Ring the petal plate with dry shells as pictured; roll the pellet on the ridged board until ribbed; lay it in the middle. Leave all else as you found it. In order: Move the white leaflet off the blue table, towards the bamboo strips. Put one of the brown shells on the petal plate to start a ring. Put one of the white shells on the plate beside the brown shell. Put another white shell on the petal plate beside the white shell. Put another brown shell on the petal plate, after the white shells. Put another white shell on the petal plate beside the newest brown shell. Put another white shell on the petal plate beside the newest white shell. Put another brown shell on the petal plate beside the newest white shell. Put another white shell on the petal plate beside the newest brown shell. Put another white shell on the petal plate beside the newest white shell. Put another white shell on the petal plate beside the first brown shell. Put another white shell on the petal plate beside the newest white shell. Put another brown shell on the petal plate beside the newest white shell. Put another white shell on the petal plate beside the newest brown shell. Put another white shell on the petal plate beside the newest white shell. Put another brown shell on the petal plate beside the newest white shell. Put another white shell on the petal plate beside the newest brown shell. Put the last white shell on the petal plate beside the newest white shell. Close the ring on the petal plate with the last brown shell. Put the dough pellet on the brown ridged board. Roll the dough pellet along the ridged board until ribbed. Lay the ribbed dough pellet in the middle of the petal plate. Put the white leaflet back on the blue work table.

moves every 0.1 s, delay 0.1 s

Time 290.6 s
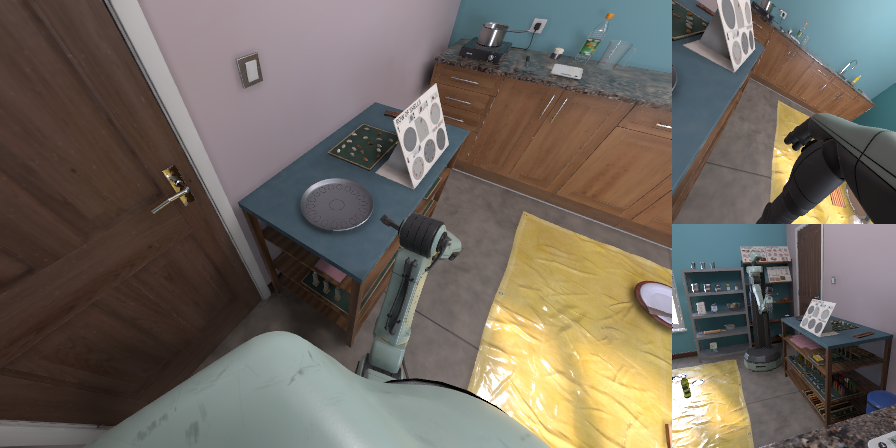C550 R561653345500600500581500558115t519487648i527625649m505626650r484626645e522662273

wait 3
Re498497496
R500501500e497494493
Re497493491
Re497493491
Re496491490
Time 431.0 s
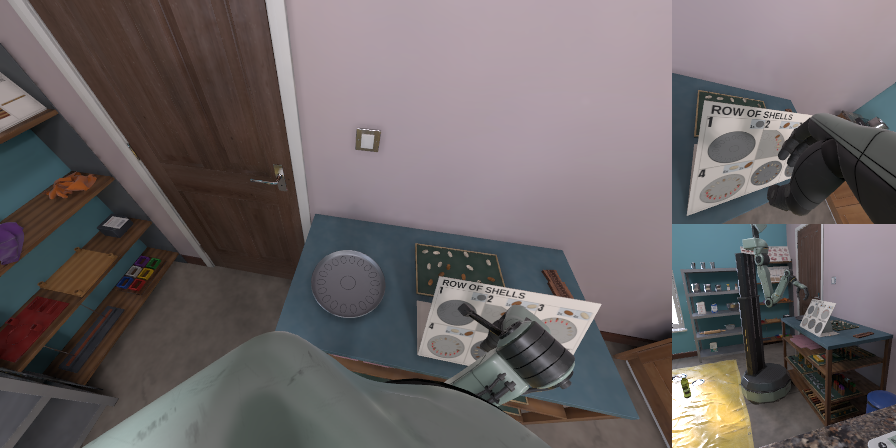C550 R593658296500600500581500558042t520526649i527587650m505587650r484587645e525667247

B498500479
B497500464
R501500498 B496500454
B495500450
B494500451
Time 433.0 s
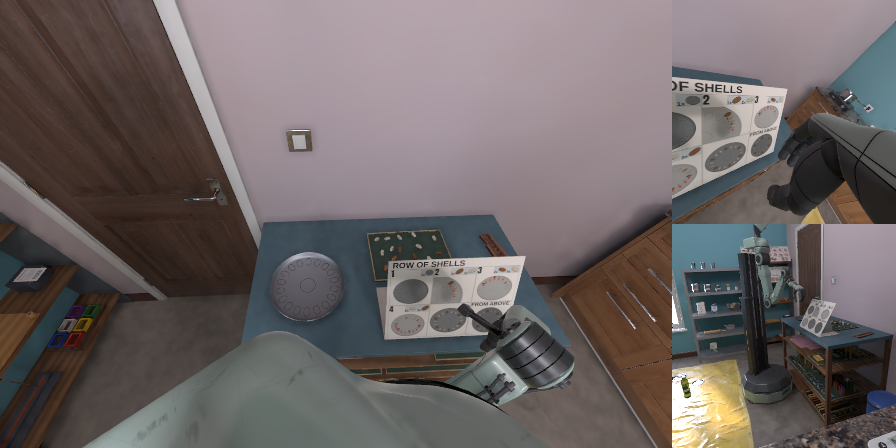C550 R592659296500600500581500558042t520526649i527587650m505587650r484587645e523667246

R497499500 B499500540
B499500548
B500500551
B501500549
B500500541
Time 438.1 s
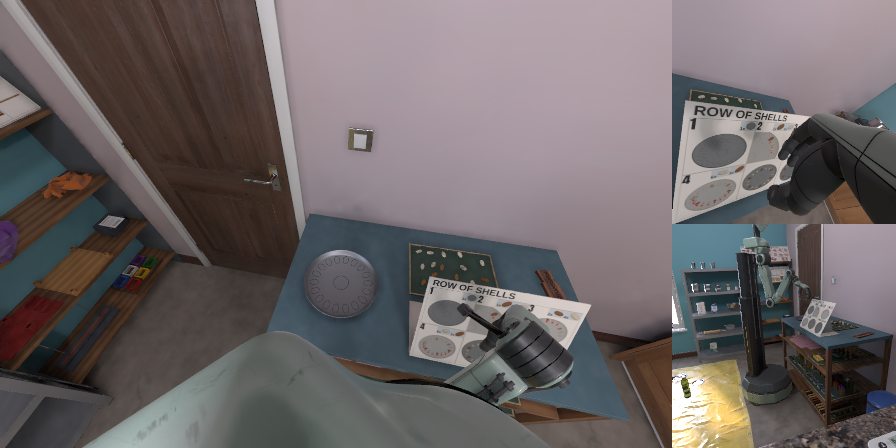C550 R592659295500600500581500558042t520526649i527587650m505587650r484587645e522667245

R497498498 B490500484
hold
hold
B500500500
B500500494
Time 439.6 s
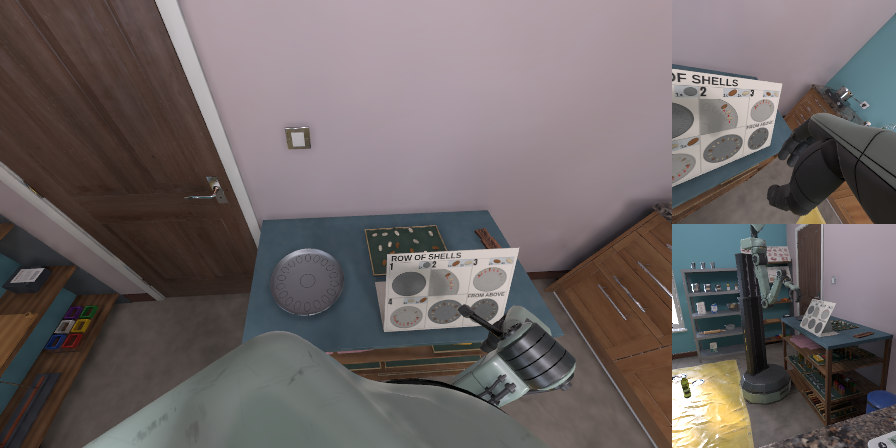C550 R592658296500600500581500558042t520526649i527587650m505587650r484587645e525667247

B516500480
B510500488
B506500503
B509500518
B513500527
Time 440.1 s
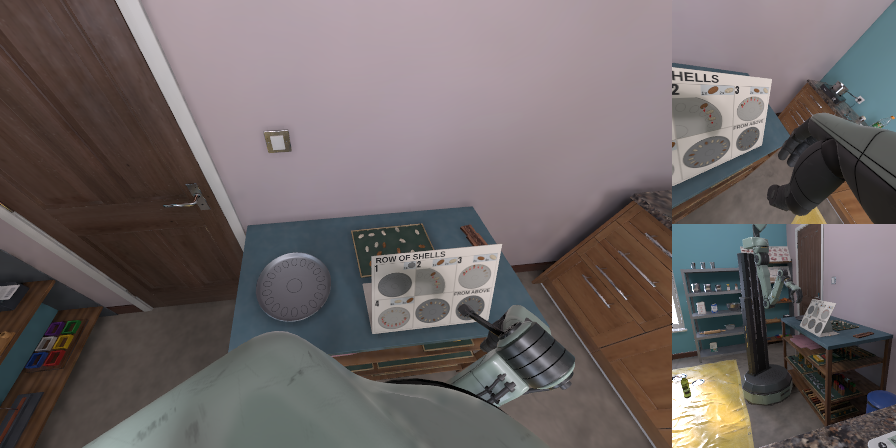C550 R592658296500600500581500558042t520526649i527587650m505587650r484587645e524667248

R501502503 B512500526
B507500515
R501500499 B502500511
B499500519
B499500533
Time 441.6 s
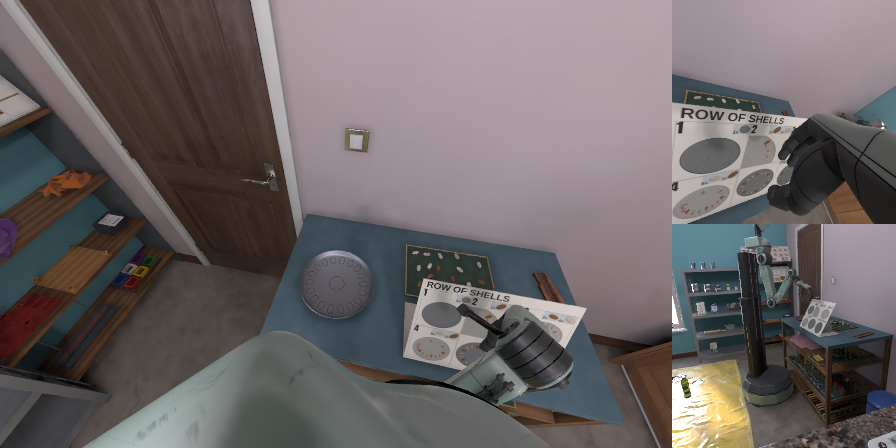C550 R592659295500600500581501558042t520526649i527587650m505587650r484587645e522667246

B491500484
B496500489
R503502503 B498500482
R503502502 B498500468
B497500458
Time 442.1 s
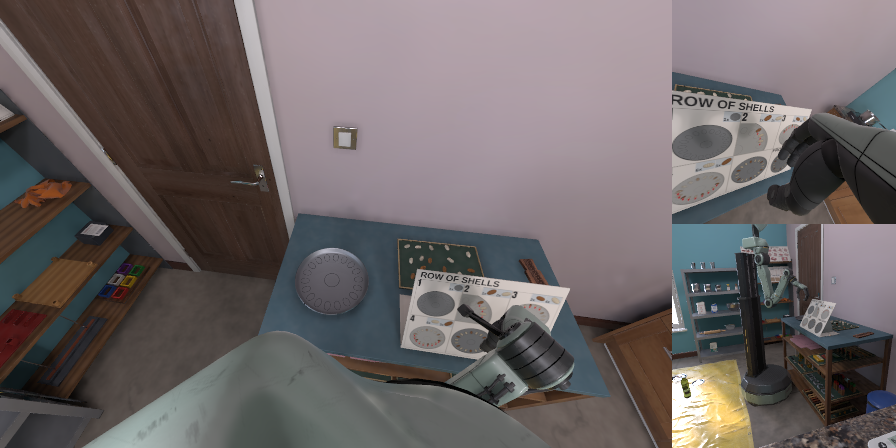C550 R592659295500600500581500558042t520526649i527587650m505587650r484587645e523667245

B496500455
R499499498 B496500460
B497500471
B498500487
R500500502
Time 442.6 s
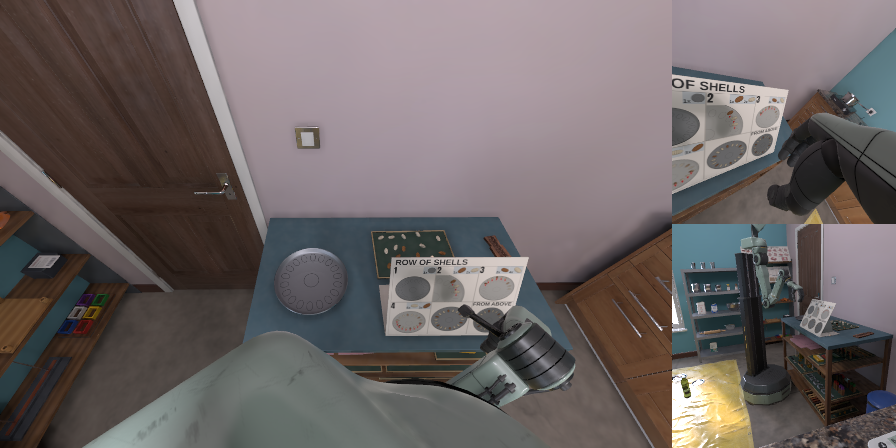C550 R592658296500600500581500558042t520526649i527587650m505587650r484587645e523667247

hold
hold
R500500500
hold
hold
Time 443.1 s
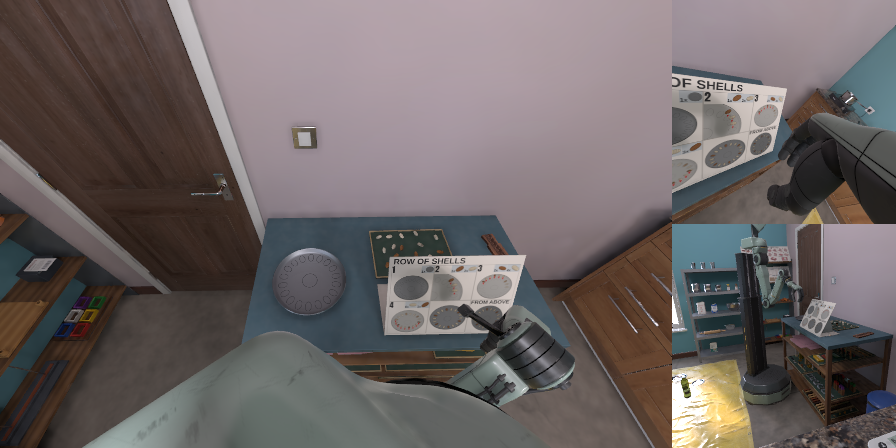C550 R592658296500600500581500558042t520526649i527587650m505587650r484587645e523667247

hold
hold
B501500497
B504500486
B507500475
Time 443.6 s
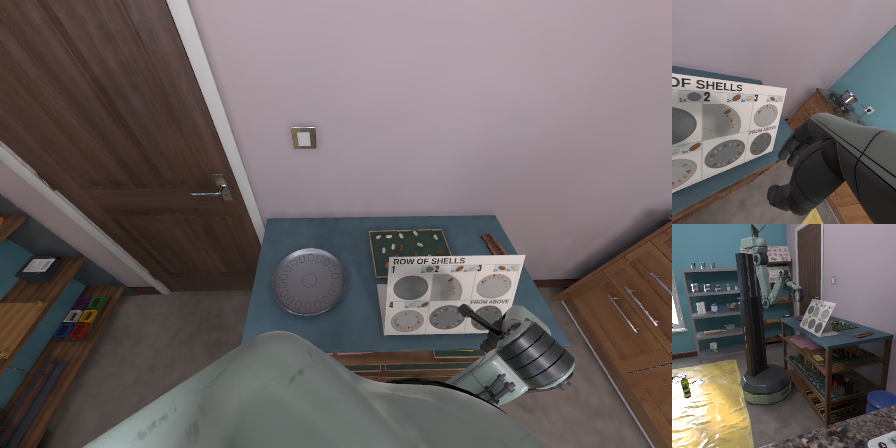C550 R592658296500600500581500558042t520526649i527587650m505587650r484587645e524667247

B507500472
B505500480
B504500495
B507500511
B511500522
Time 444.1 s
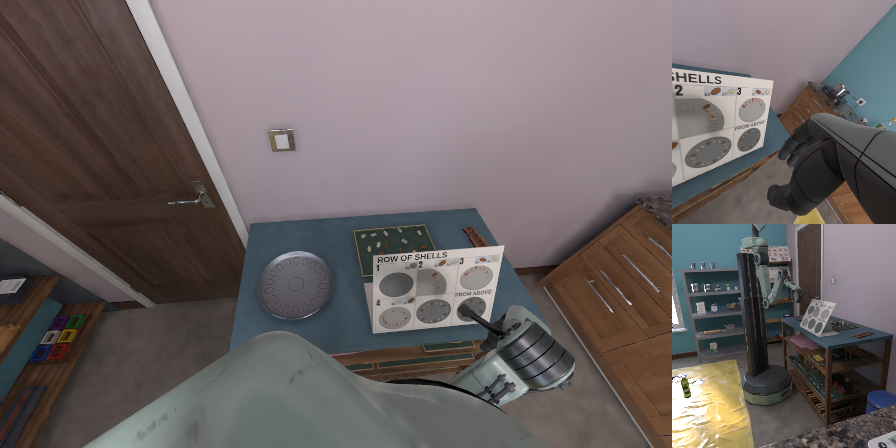C550 R592658296500600500581500558042t520526649i527587650m505587650r484587645e524667247

B511500522
B506500513
B501500511
B500500521
B500500535
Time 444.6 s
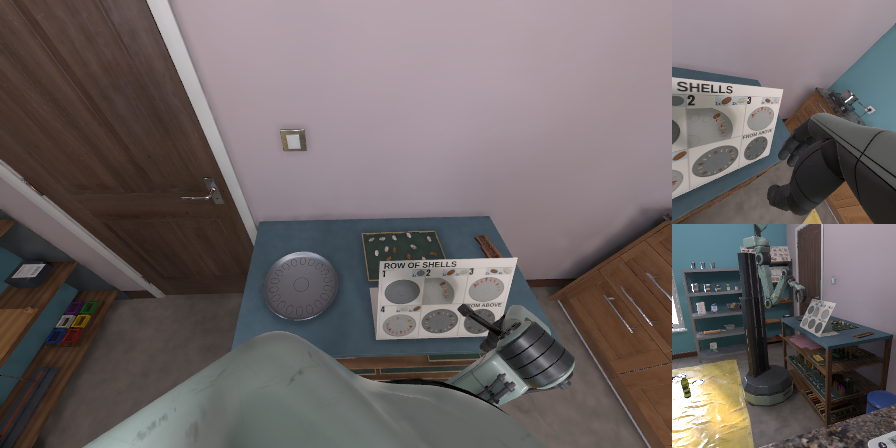C550 R592658296500600500581500558042t520526649i527587650m505587650r484587645e524667247

R499500502 B500500545
B500500551
B500500550
B500500544
B500500532
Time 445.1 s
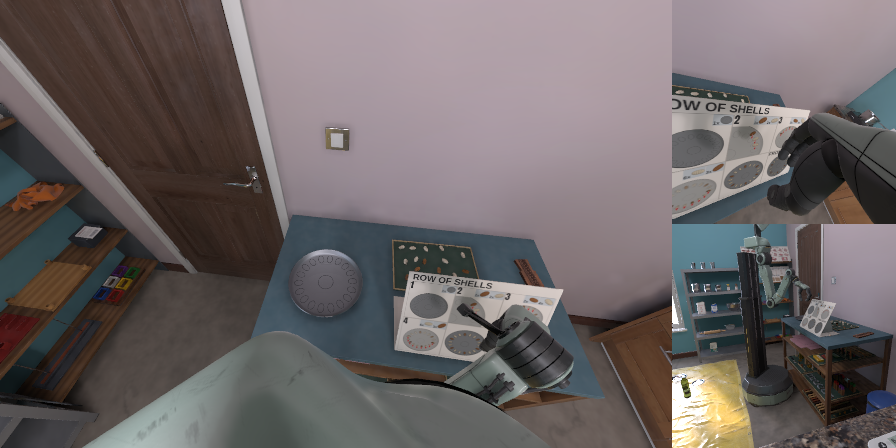C550 R592658296500600500581500558042t520526649i527587650m505587650r484587645e524667246

B500500518
R502501499 B497500501
B491500487
B486500478
B487500479
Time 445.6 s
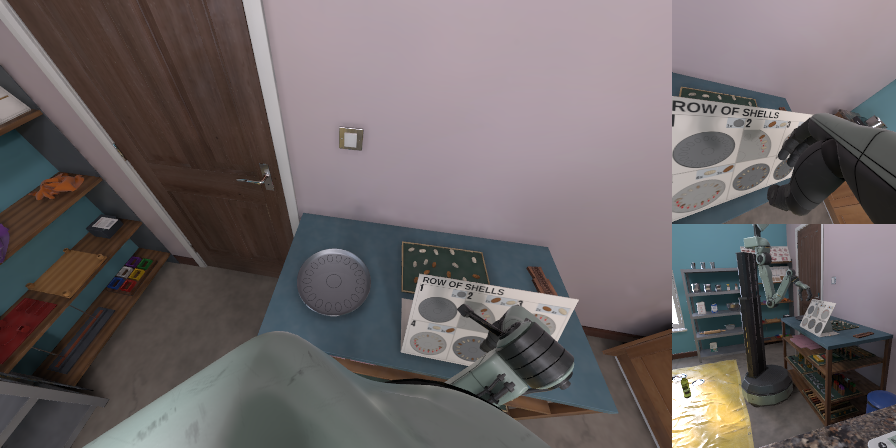C550 R592659295500600500581500558042t520526649i527587650m505587650r484587645e523667246

B493500487
B498500487
B498500476
B497500463
B496500455
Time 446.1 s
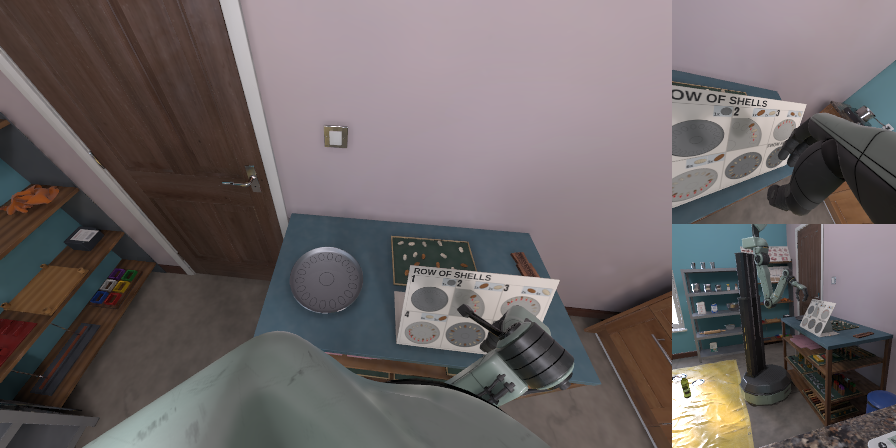C550 R592659295500600500581500558042t520526649i527587650m505587650r484587645e523667245

R498498496 B496500456
R500499499 B496500465
B498500479
B501500490
B507500487
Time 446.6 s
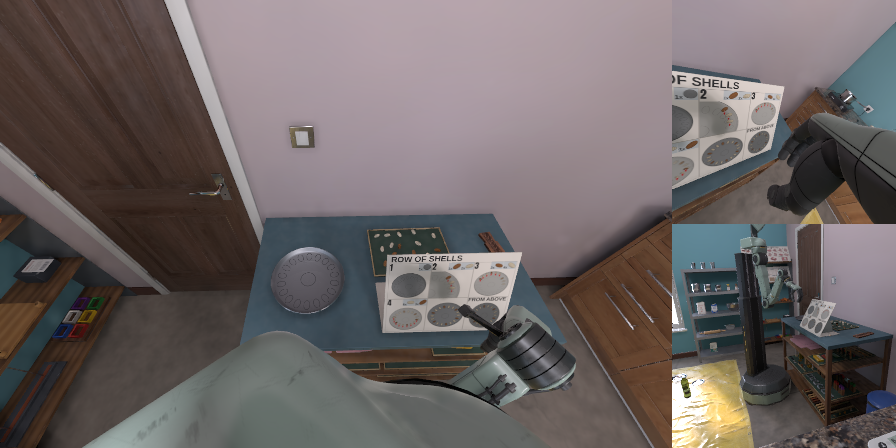C550 R592658295500600500581500558042t520526649i527587650m505587650r484587645e524667247

R499500500 B513500478
R501500500 B514500475
B510500483
hold
R497499499
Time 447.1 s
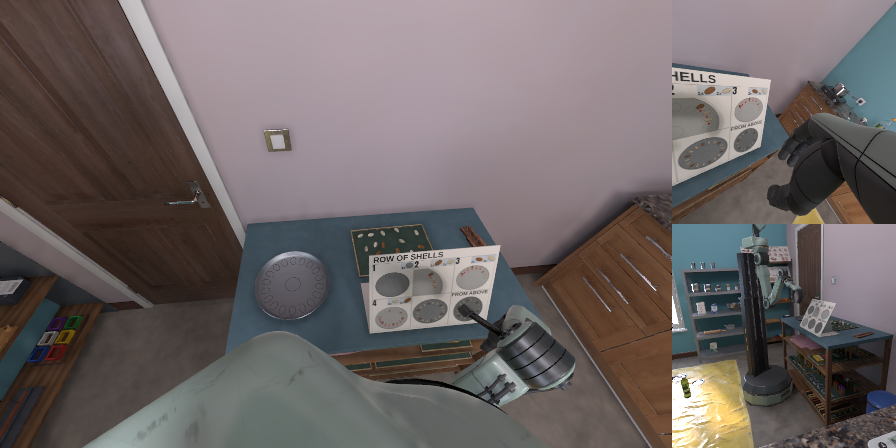C550 R592659295499600500581501558042t520526649i527587650m505587650r484587645e522667246

hold
hold
hold
hold
hold
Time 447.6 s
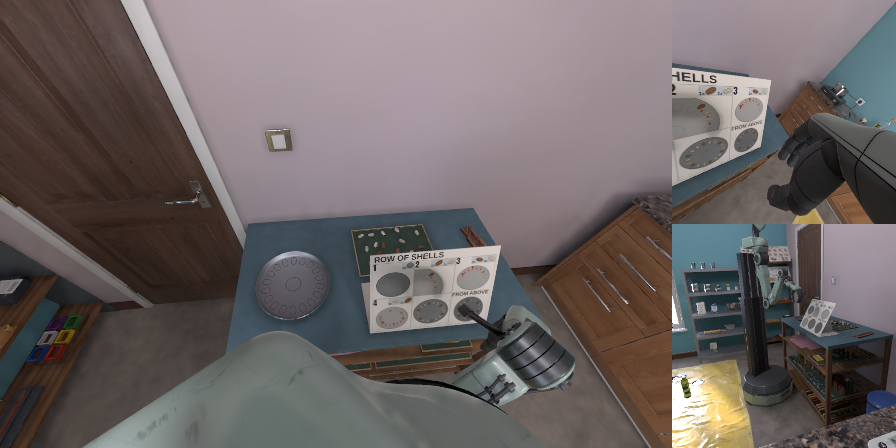C550 R592658296500600500581500558042t520526649i527587650m505587650r484587645e523667246

hold
B501500501
B504500508
B510500518
B513500522
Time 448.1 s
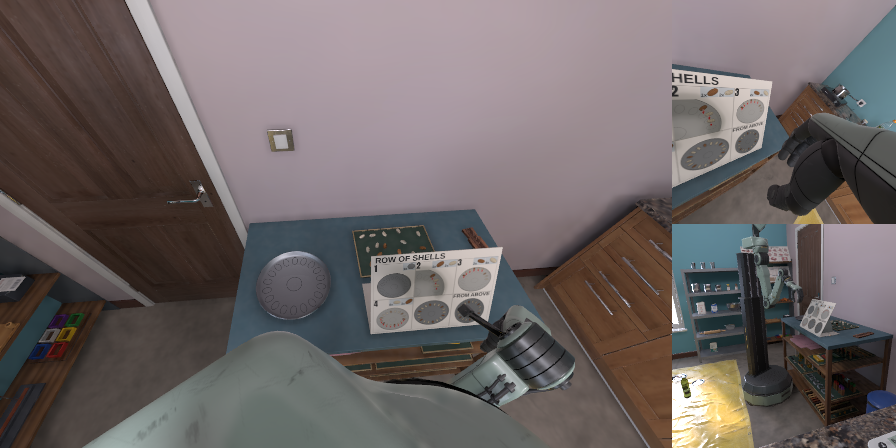C550 R592658296500600500581500558042t520526649i527587650m505587650r484587645e523667246

B509500515
B503500510
B500500516
B499500530
B499500542
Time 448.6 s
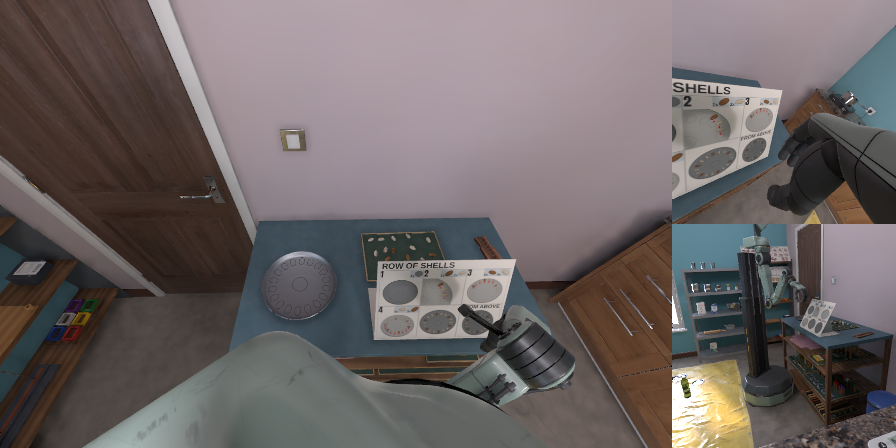C550 R592658296500600500581500558042t520526649i527587650m505587650r484587645e524667248

R500501503 B500500549
B500500551
B500500547
B500500539
B500500526
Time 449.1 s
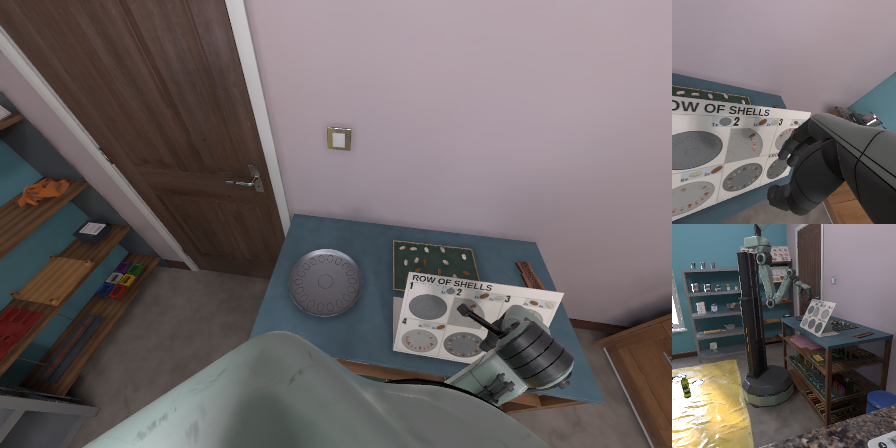C550 R592658296500600500581500558042t520526649i527587650m505587650r484587645e524667247

B500500511
R502500499 B496500495
B489500483
B485500478
B488500483
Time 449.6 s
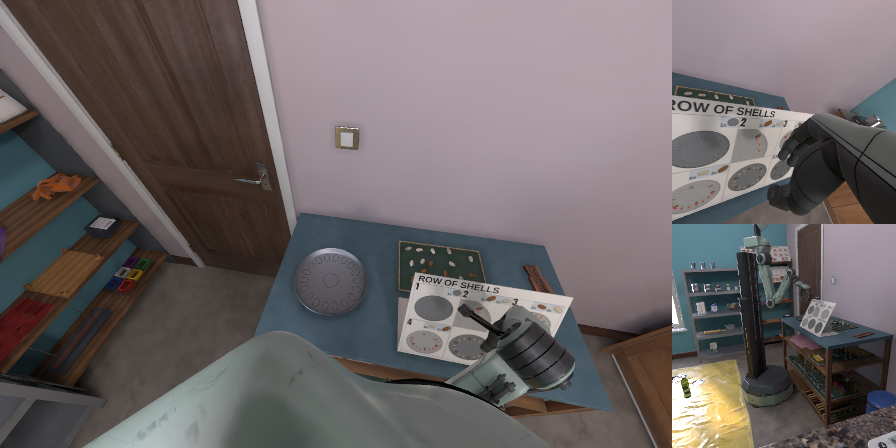C550 R592658295500600500581500558042t520526649i527587650m505587650r484587645e523667247

B495500489
R502502503 B499500484
B498500470
R502501500 B496500459
B496500456
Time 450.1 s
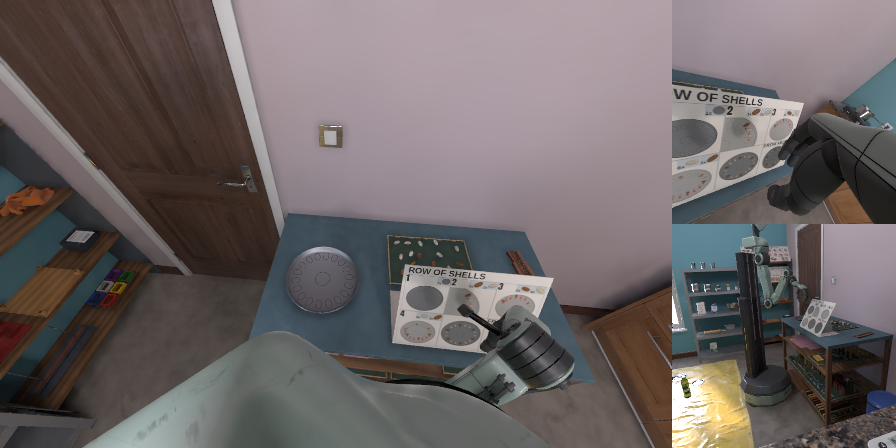C550 R592659295500600500581501558042t520526649i527587650m505587650r484587645e523667245

B496500460
B497500470
B499500485
B503500490
R500500501 B510500483
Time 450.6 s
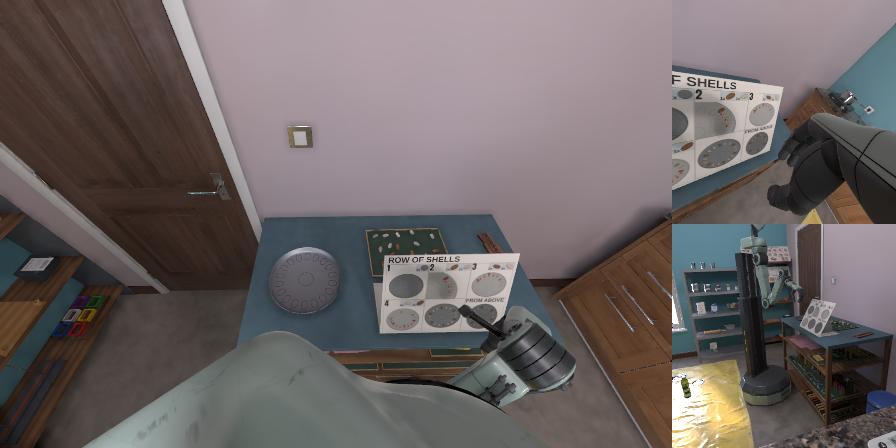C550 R592658295500600500581500558042t520526649i527587650m505587650r484587645e524667246

B514500475
B513500477
B507500488
B506500504
B509500517
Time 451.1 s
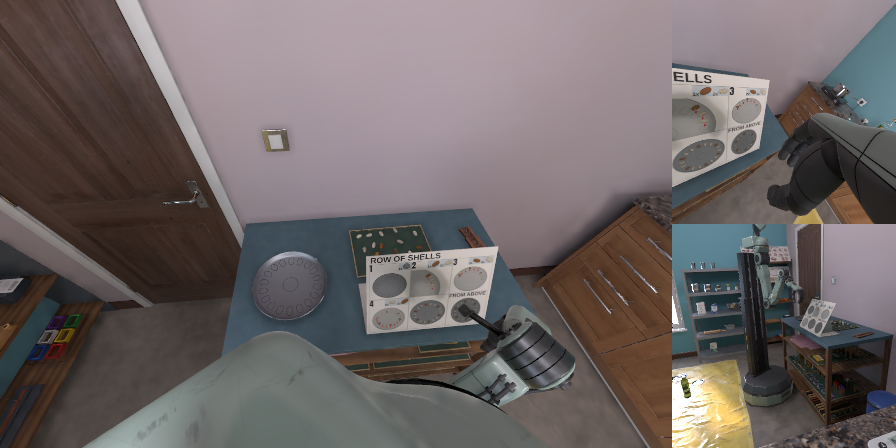C550 R592658296500600500581500558042t520526649i527587650m505587650r484587645e523667247

R498499500 B511500522
B509500517
hold
hold
hold
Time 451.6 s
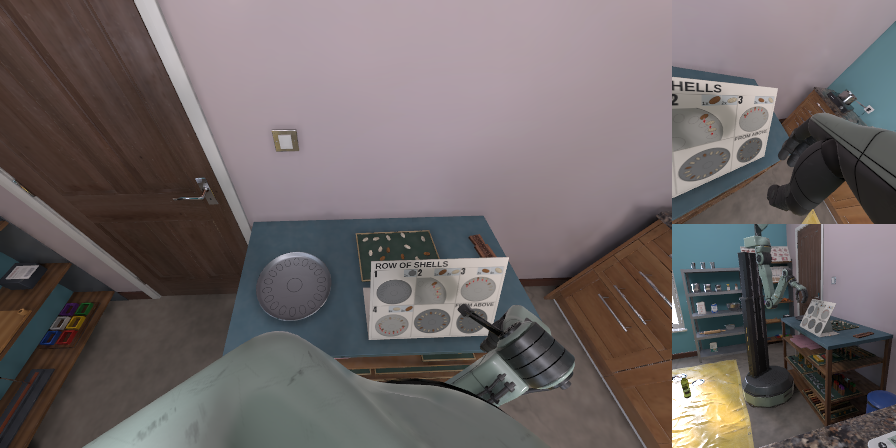C550 R592658296500600500581500558042t520526649i527587650m505587650r484587645e523667247

hold
hold
hold
hold
hold
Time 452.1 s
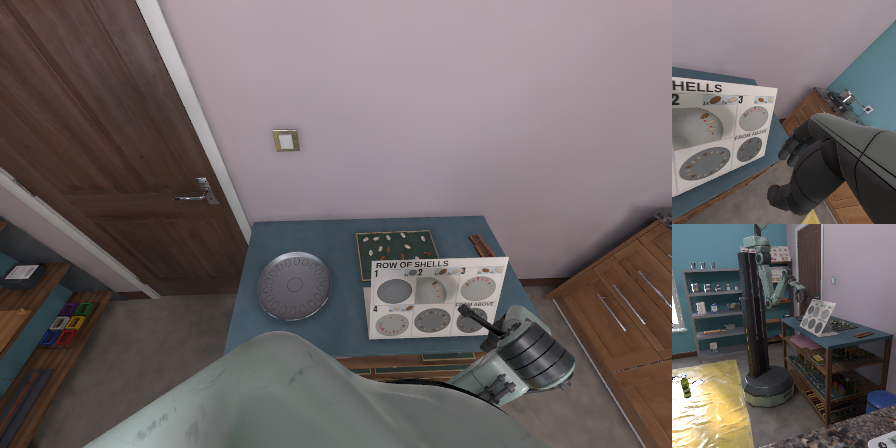C550 R592658296500600500581500558042t520526649i527587650m505587650r484587645e523667246

hold
hold
B500500504
B500500515
B500500529
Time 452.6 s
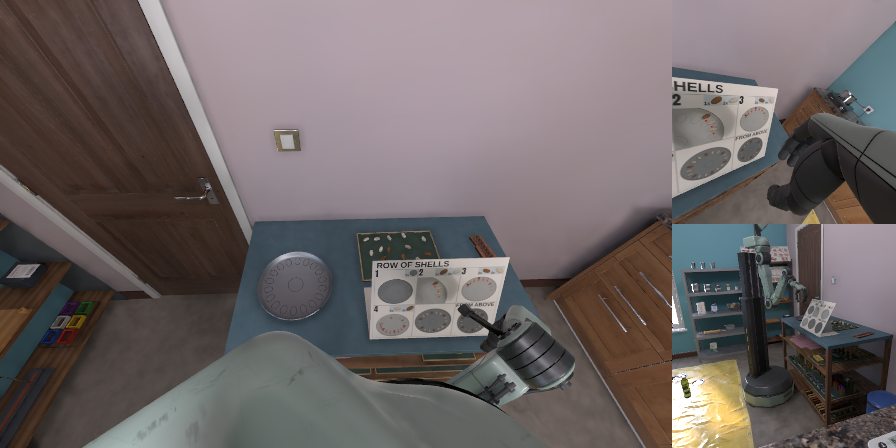C550 R592658296500600500581500558042t520526649i527587650m505587650r484587645e523667247

B500500542
R499500501 B500500549
B500500551
R500500501 B501500547
B501500538
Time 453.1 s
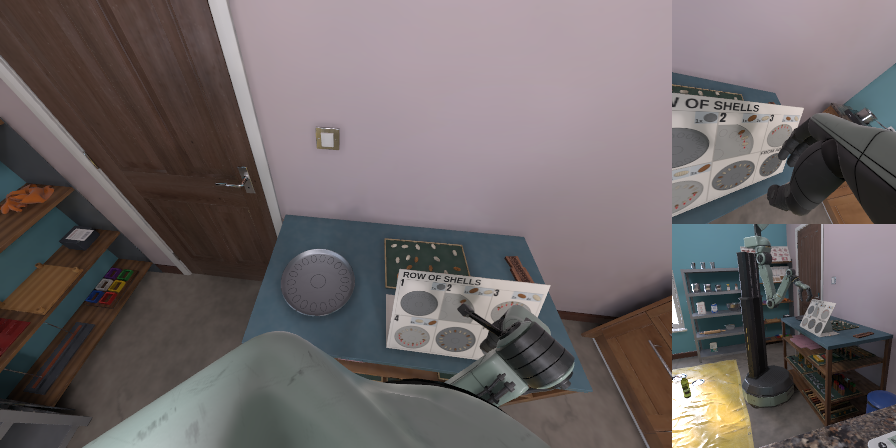C550 R592658296500600500581500558042t520526649i527587650m505587650r484587645e524667247

B500500524
R500500499 B499500508
R500500498 B494500492
B488500480
B485500476
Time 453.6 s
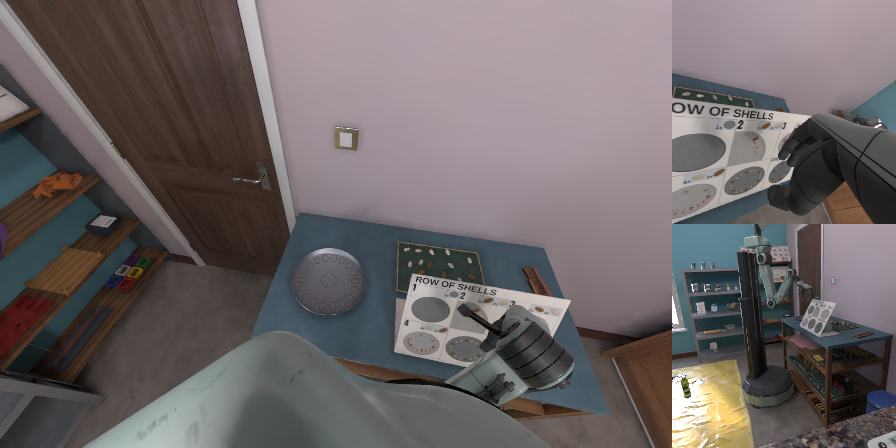C550 R592659295500600500581500558042t520526649i527587650m505587650r484587645e523667246

B490500483
B496500489
B499500483
B498500469
R501500499 B496500458
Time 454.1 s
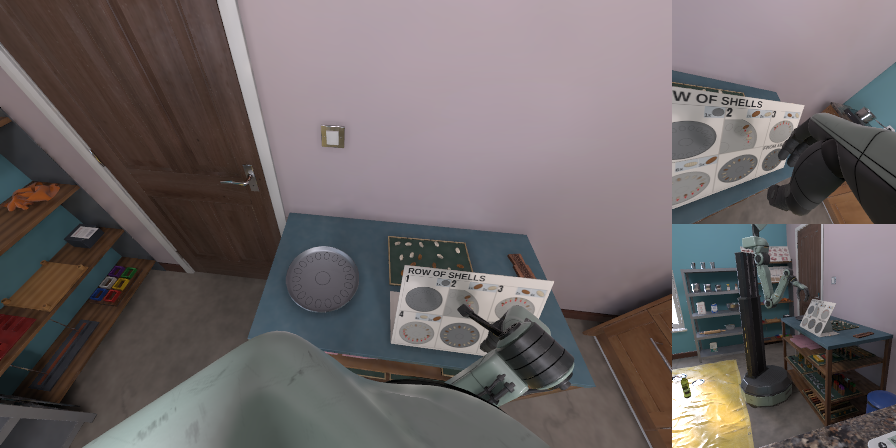C550 R592659295500600500581500558042t520526649i527587650m505587650r484587645e522667246

R499498496 B495500455
B496500459
B497500471
B499500486
R500501503 B504500490
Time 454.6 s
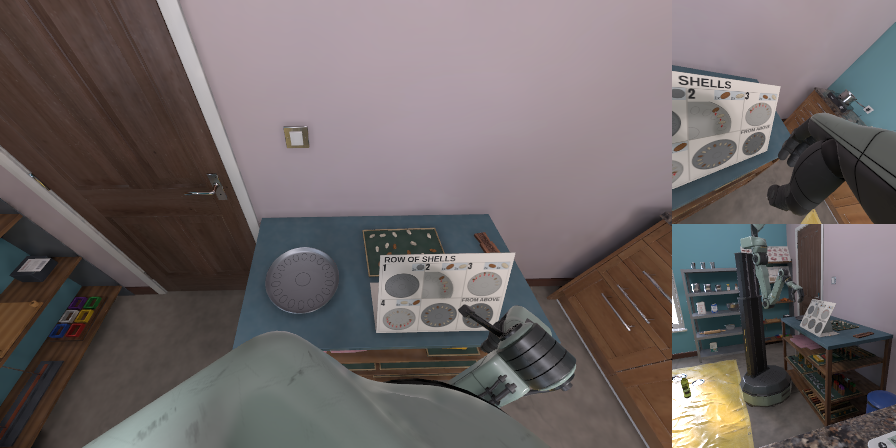C550 R592658295500600500581500558042t520526649i527587650m505587650r484587645e524667247

B511500482
R501500500 B515500475
R503501500 B513500478
B507500489
B505500505
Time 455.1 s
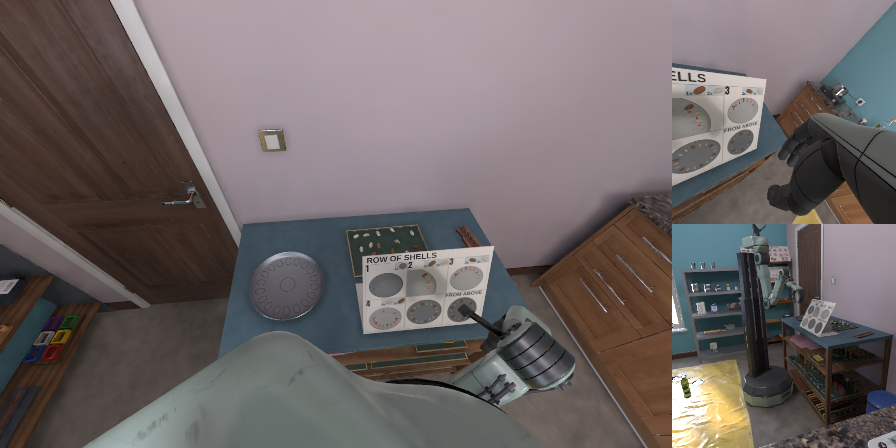C550 R592659295499600500581501558042t520526649i527587650m505587650r484587645e522667246

B509500518
B512500522
B509500516
B503500511
B500500516
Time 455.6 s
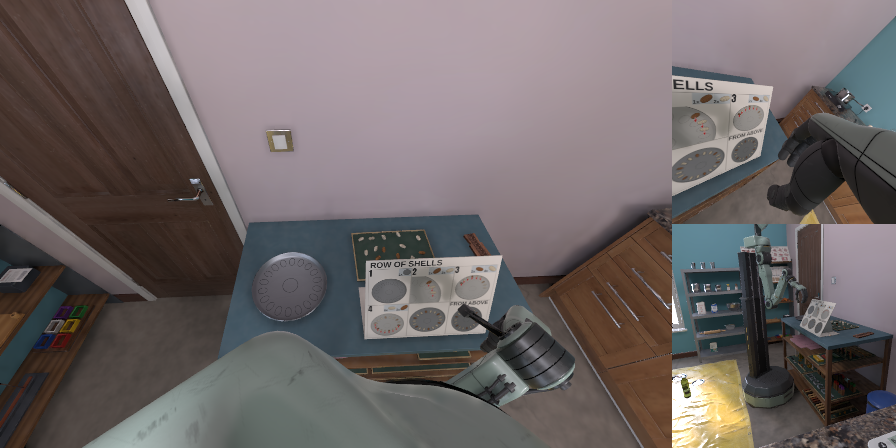C550 R592659295499600500581501558042t520526649i527587650m505587650r484587645e522667245

R495497497 B500500530
B500500542
R501501503 B500500549
R502502503 B500500550
B500500546
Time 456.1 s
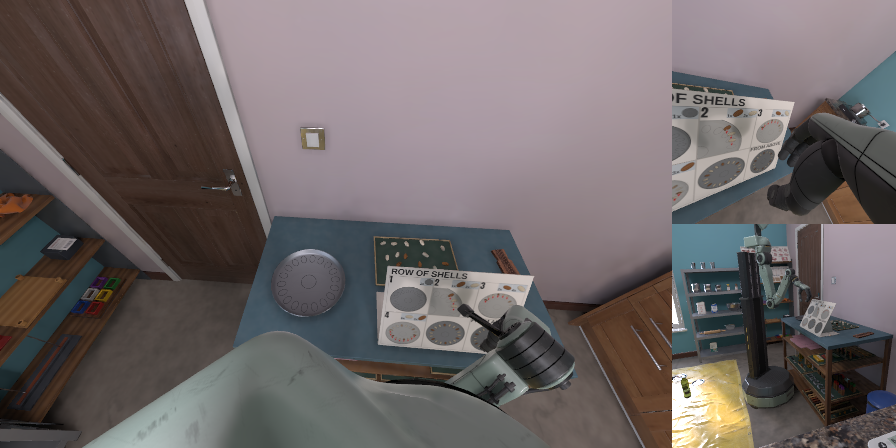C550 R592658296500600500581500558042t520526649i527587650m505587650r484587645e523667246

B500500537
B500500524
B500500510
R502500499
R502500499
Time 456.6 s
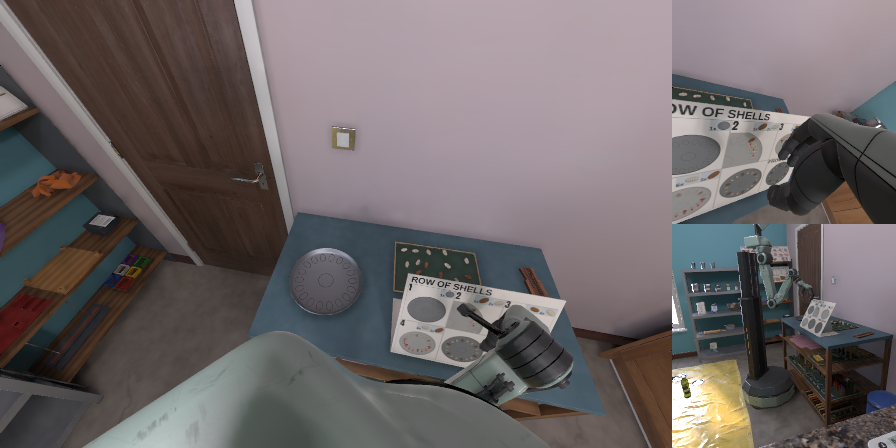C550 R592658296500600500581500558042t520526649i527587650m505587650r484587645e523667246

hold
hold
B499500501
B495500508
B491500517
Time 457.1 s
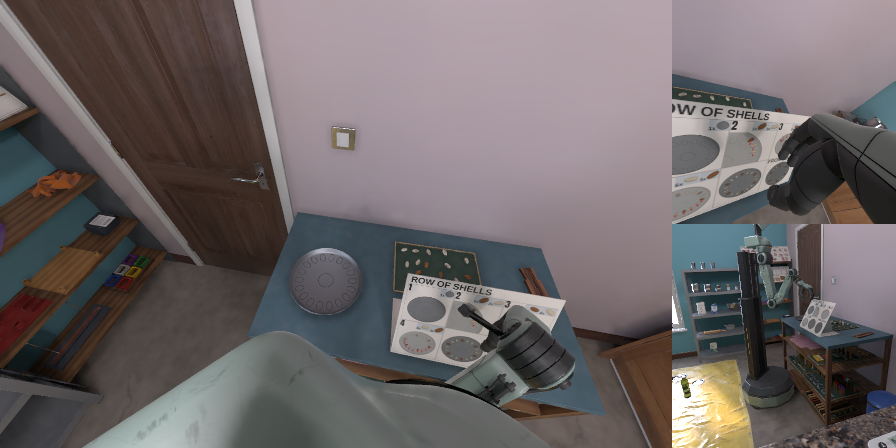C550 R592658296500600500581500558042t520526649i527587650m505587650r484587645e523667246

B489500520
B493500512
B497500497
B498500481
B497500467
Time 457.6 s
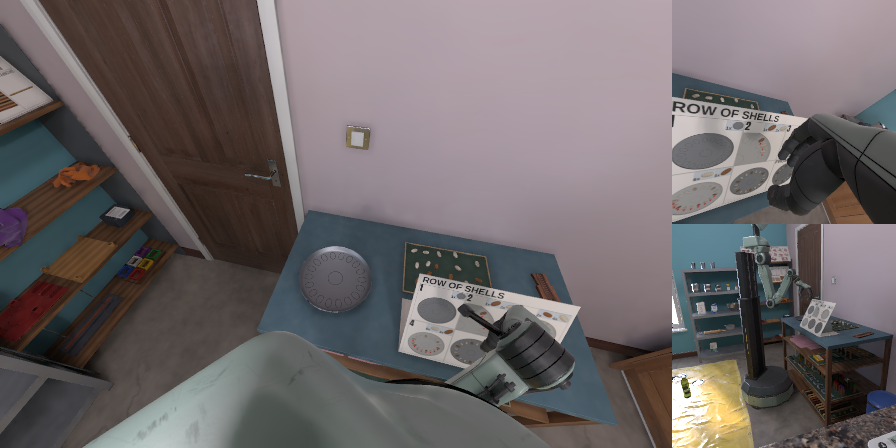C550 R592658296500600500581500558042t520526649i527587650m505587650r484587645e524667246

R501500498 B496500456
B494500448
B494500447
B495500451
B496500460
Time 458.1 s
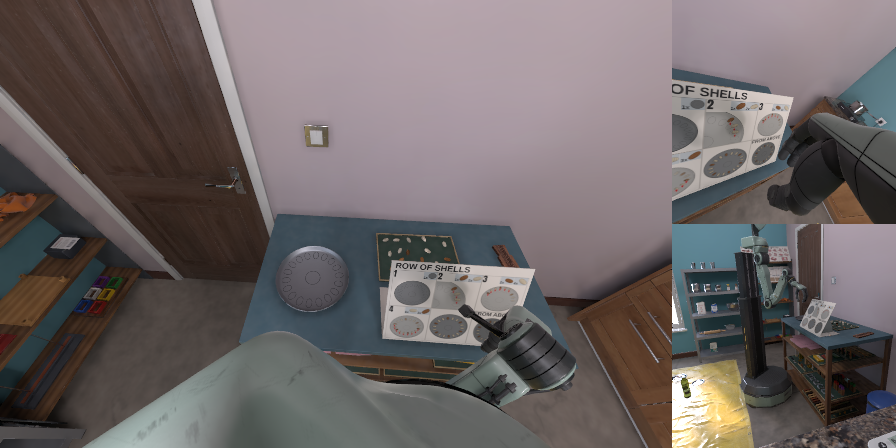C550 R593658296500600500581500558042t520526649i527587650m505587650r484587645e524667247

B497500472
B499500487
R498499501 B503500491
B509500483
R502501501 B514500475
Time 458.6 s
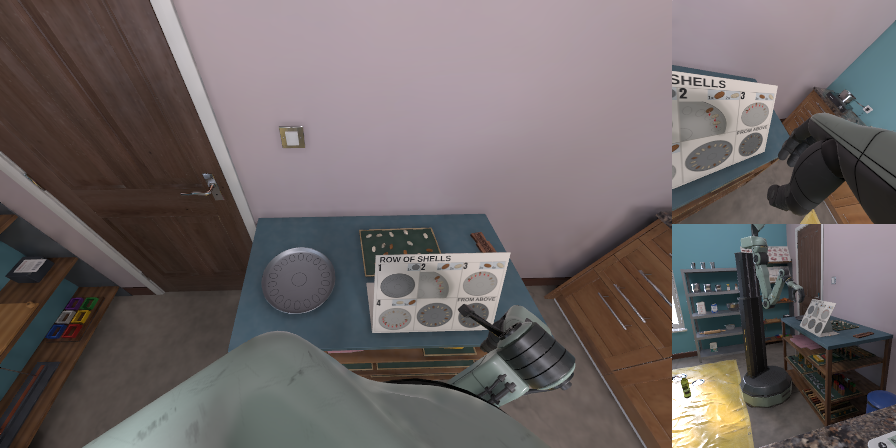C550 R593658296500600500581500558042t520526649i527587650m505587650r484587645e525667247

B513500477
B508500488
R498499499 B506500504
B509500518
B512500523
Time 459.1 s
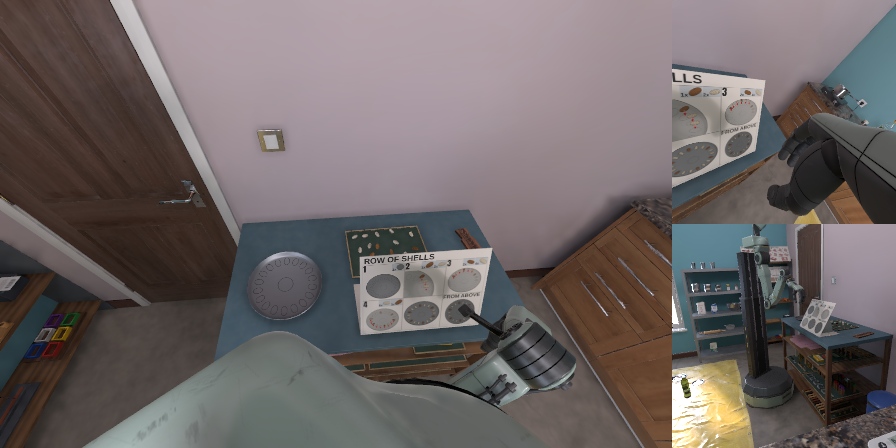C550 R593658296500600500581500558042t520526649i527587650m505587650r484587645e525667248

B509500517
B503500511
B500500515
B500500528
R497499500 B500500541
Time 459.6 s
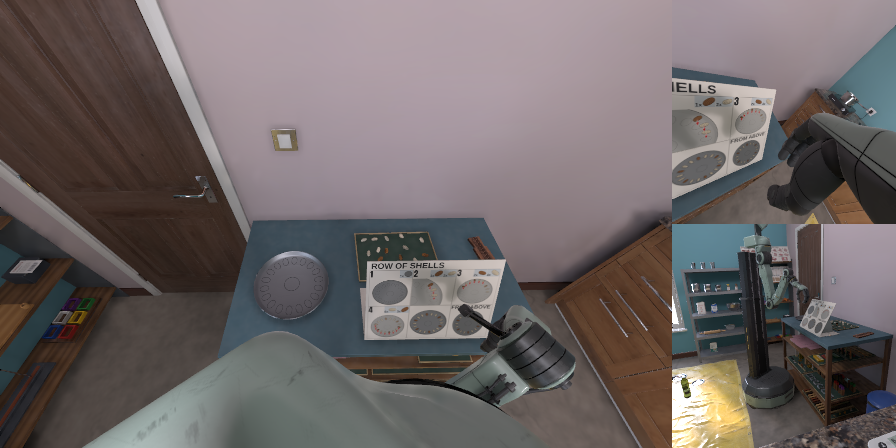C550 R592658296500600500581500558042t520526649i527587650m505587650r484587645e524667248

B500500549
R502501503 B500500551
B500500548
B500500539
B500500527
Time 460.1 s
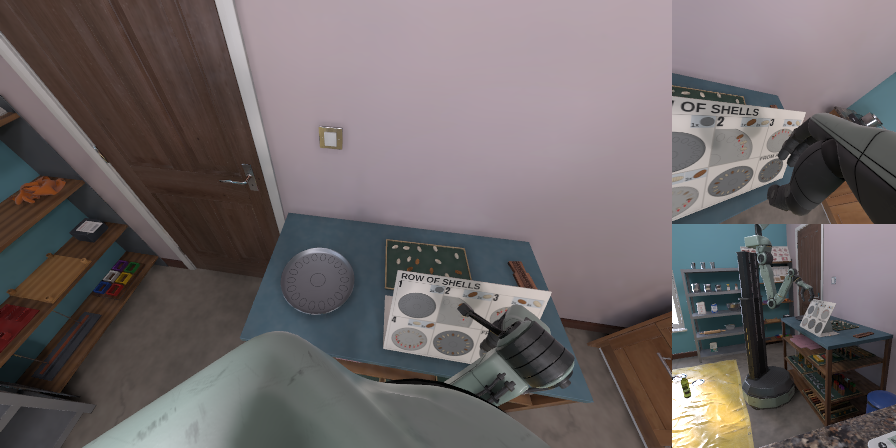C550 R592658296500600500581500558042t520526649i527587650m505587650r484587645e524667247

hold
R502501499 B495500495
B488500482
B485500477
B489500482
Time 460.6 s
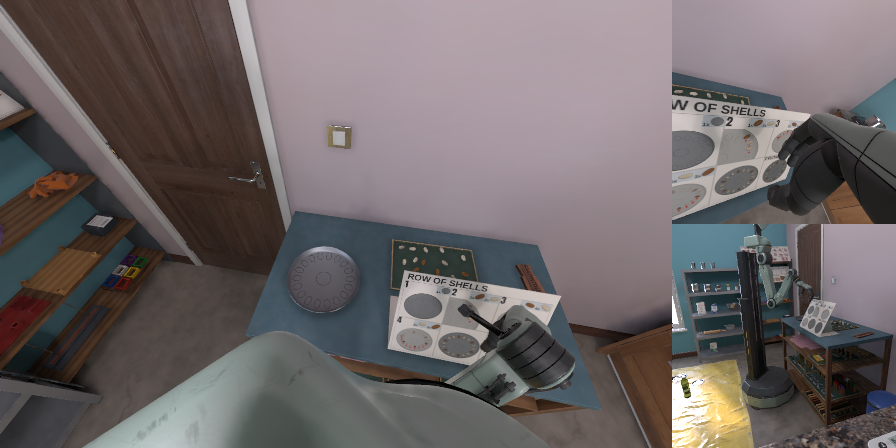C550 R592658296500600500581500558042t520526649i527587650m505587650r484587645e523667247

hold
hold
hold
hold
hold
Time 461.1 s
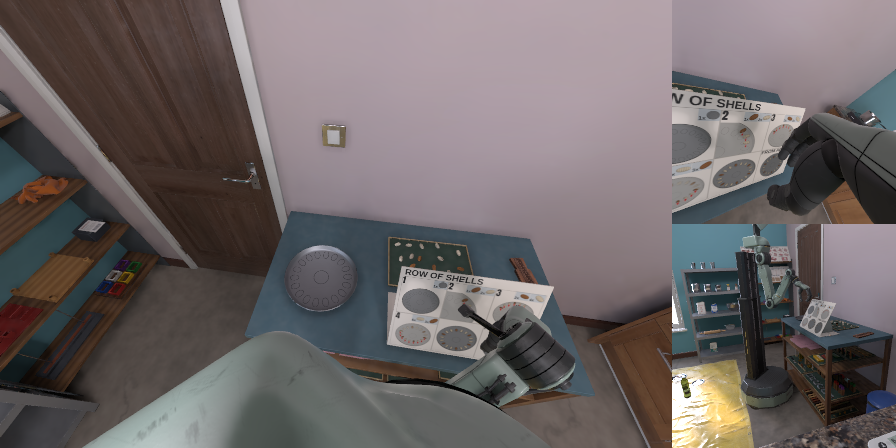C550 R592658295500600500581500558042t520526649i527587650m505587650r484587645e523667246

hold
hold
hold
hold
hold
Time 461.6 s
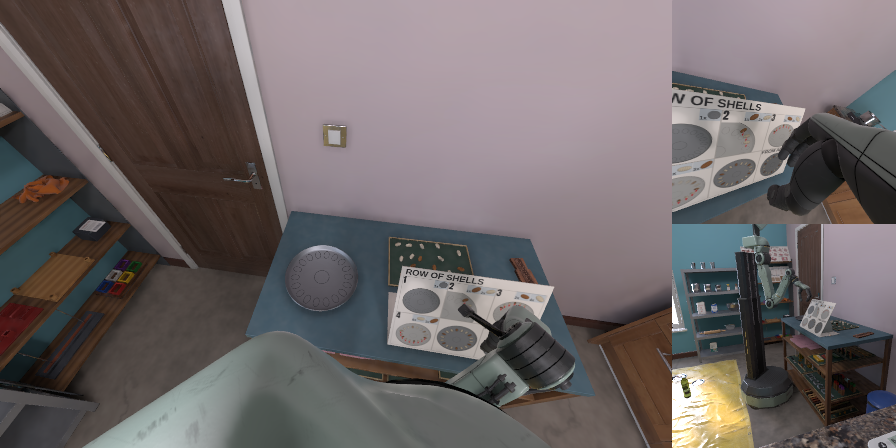C550 R592658295500600500581500558042t520526649i527587650m505587650r484587645e523667246

B500500496
B498500484
B497500469
R501500499 B496500458
B496500455
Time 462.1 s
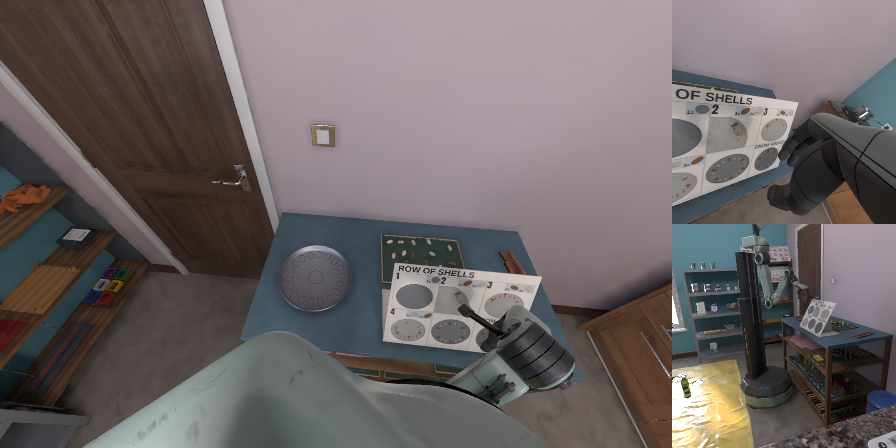C550 R592658295500600500581500558042t520526649i527587650m505587650r484587645e524667246

B496500459
B497500470
B499500485
R499500502 B504500491
B510500484
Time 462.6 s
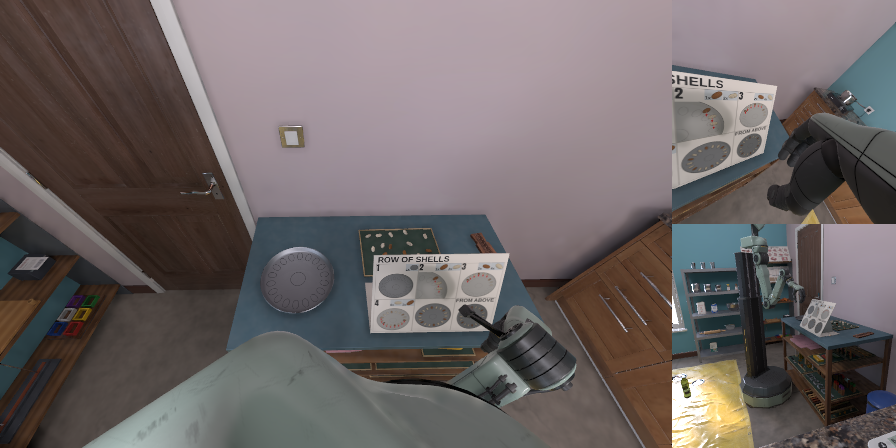C550 R593658296500600500581500558042t520526649i527587650m505587650r484587645e524667247

B514500475
R503501500 B513500477
B508500488
R498499499 B506500504
B509500518
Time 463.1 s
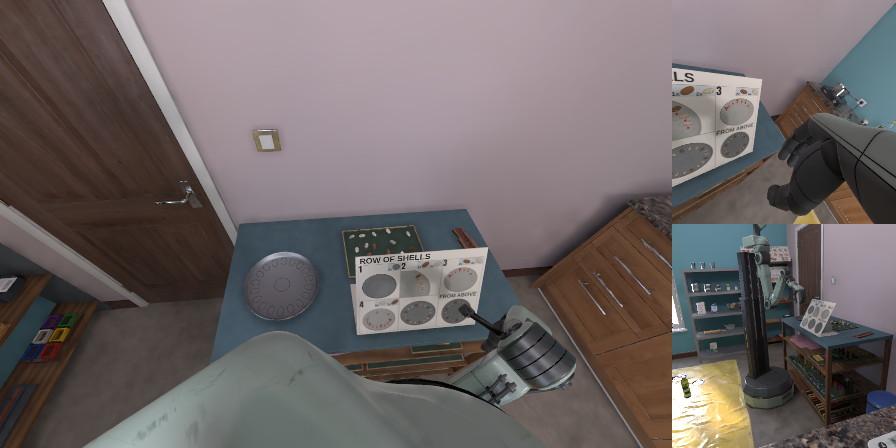C550 R592658296500600500581500558042t520526649i527587650m505587650r484587645e524667247

B512500523
B509500517
B503500511
B500500515
B500500528
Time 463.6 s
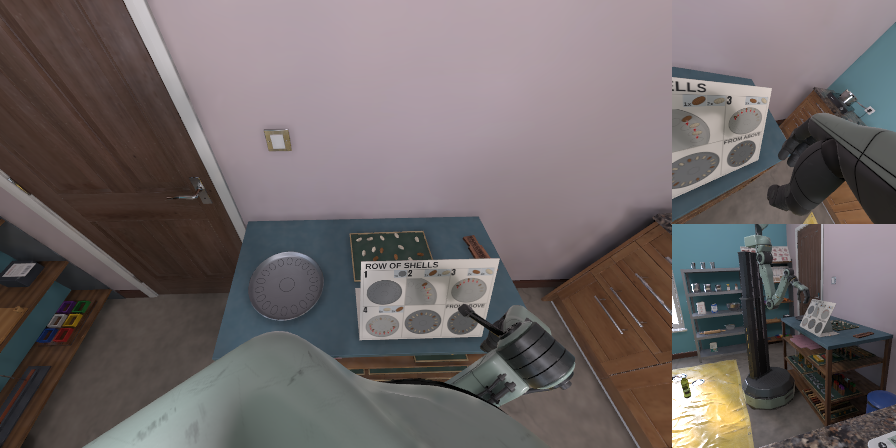C550 R592659296500600500581500558042t520526649i527587650m505587650r484587645e523667247

R497499500 B500500541
B500500549
B500500551
B500500547
B500500539
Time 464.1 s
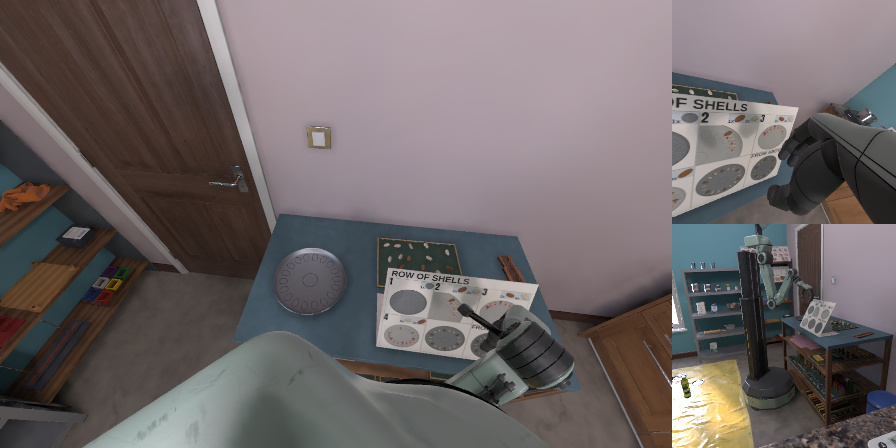C550 R592659296500600500581500558042t520526649i527587650m505587650r484587645e523667246

B500500527
hold
R502501499 B495500495
B488500482
B485501477
